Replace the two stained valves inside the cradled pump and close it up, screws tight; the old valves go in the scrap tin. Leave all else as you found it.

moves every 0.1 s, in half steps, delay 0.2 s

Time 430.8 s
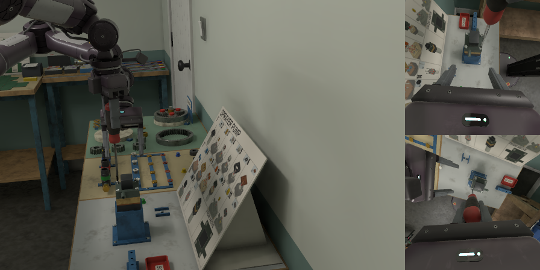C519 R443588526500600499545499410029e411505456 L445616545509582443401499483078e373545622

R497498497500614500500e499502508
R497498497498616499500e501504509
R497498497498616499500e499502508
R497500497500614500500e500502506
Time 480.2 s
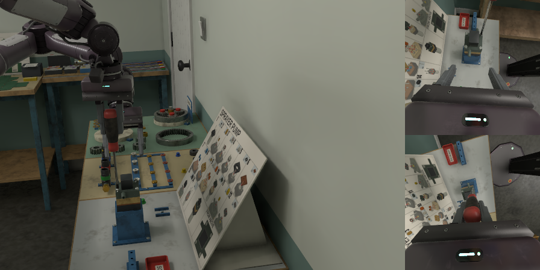C519 R445589515499600500401499485029e407500447 L445616545509582443401499483078e373545622

R499506496500380500500
R499506496501380498500
R497506497501380498500e491496508
R499506497499380497500e505504504
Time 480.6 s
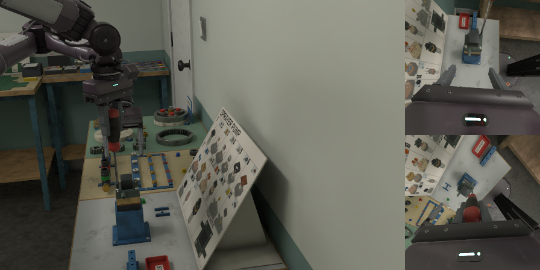C519 R445589515500600500450499413029e401496450 L445616545509582443401499483078e373545622

R499506497501380498500e508504502
R499506496500380500500e506502502
R499506497501382498500e506504502
R499506497501382498500e501502503
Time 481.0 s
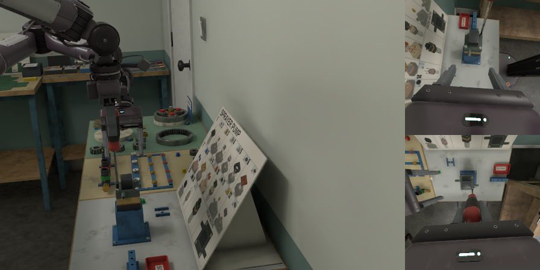C519 R445589515500600500536499407029e400495451 L445616545509582443401499483078e373545622

R499506497501380498500e499500504
R499506497501380498500e501502503
R501506498500380500500e506504502
R501506498500380500500e508504501
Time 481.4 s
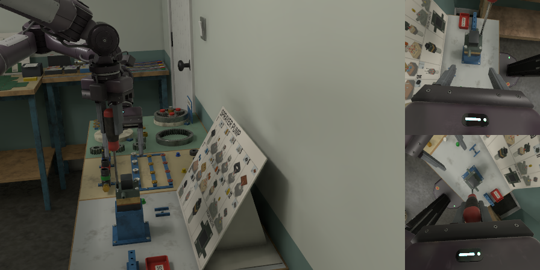C519 R445589515501600500595499470029e399495451 L445616545509582443401499483078e373545622

R499506497502380501500e506504500
R499506497502382501500e504504499
R497506497500382500500e506504502
R497504497500388500500e503502503
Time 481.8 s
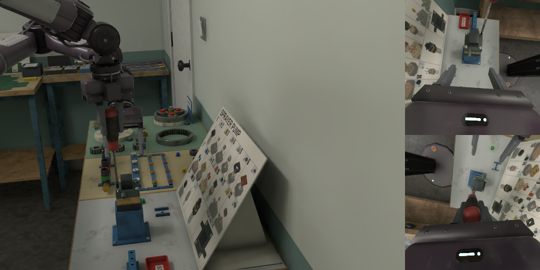C519 R445589515500600500583500556029e399495450 L445616545509582443401499483078e373545622

R497494497500430500500
R499482497500482500500
R498476499500542500500e515508492
R496478499502588501500e532518485
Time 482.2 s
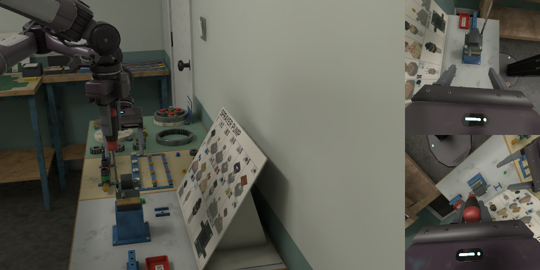C519 R445588515500600500535500594029e398494450 L445616545509582443401499483078e373545622

R497484495502608501500e531518487
R499484496500610500500e527516494
R499482497500610500500
R496484499500610500500
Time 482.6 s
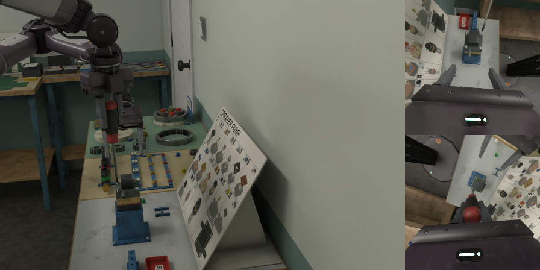C519 R445584514500600501584499554029e402496447 L445616545509582443401499483078e373545622

R501488498500610500500
R505494497500612500500e518516508
R511498499500612500500
R515498500500610500500e512512516
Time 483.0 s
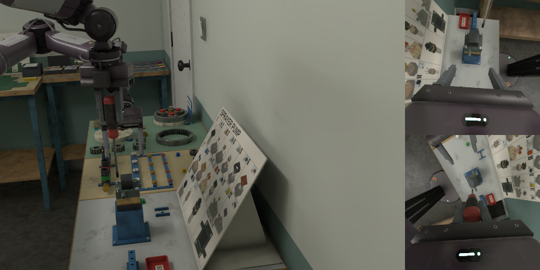C519 R446581515501600501596500473029e407500446 L445616545509582443401499483078e373545622

R516498501500610500500e504506520
R518498502501610498500e504506520
R519498500501612498500e505508523
R521498500500612500500e503506524
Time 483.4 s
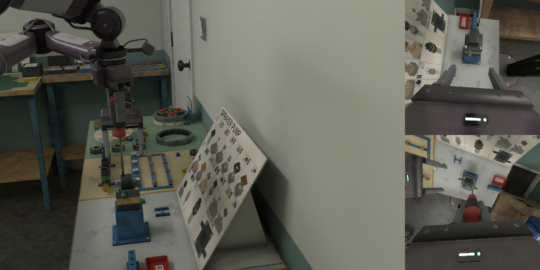C519 R449581515501600500544500410029e409502448 L445616545509582443401499483078e373545622

R519498500500612500500e503506524
R516500501500610500500e506508521
R513500500501610498500e505508516
R509500499501612498500e502506513
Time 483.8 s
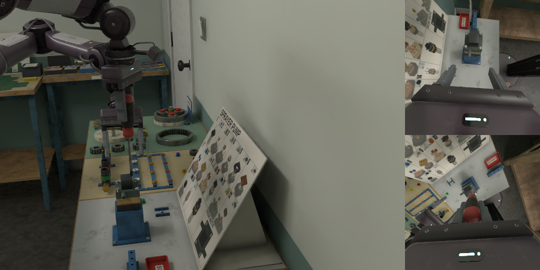C519 R454581516500600499462499408029e410503452 L445616545509582443401499483078e373545622

R503504497500612500500e505508510
R499508497502610501500e508510507
R499512497502612501500e511512504
R499514497500612500500e510510503
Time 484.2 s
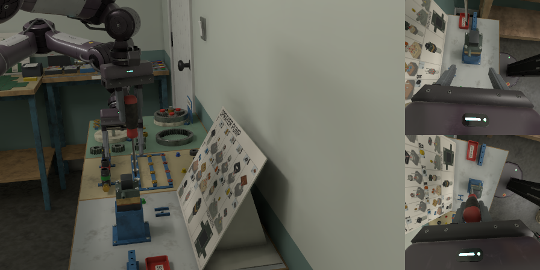C519 R456582516500600499406500467029e411504453 L445616545509582443401499483078e373545622

R497512497500610500500e508506502
R496514499500610500500e511510499
R496514499502612501500e513514500
R497512497502604501500e518518497
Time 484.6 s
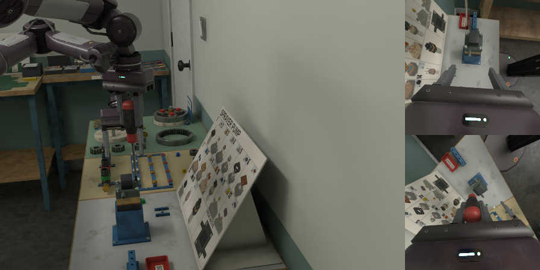C519 R456585516500600500412500548029e413506453 L445616545509582443401499483078e373545622

R497510497500564500500
R499508497500524500500
R499504497
R497500497
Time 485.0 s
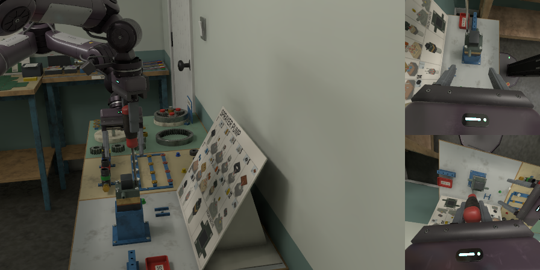C519 R456587516499600500454499589029e416509451 L445616545509582443401499483078e373545622

hold
hold
hold
R497508497
R497516497500492500500
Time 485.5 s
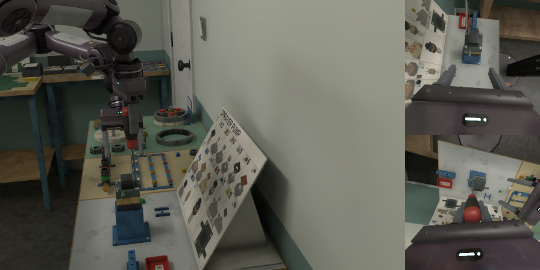C519 R456588517499600500456499590029e416509451 L445616545509582443401499483078e373545622

R497512497500450500500
R497508497500406500500
R497508497498386499500e476480515
R497508497498380499500e471476518
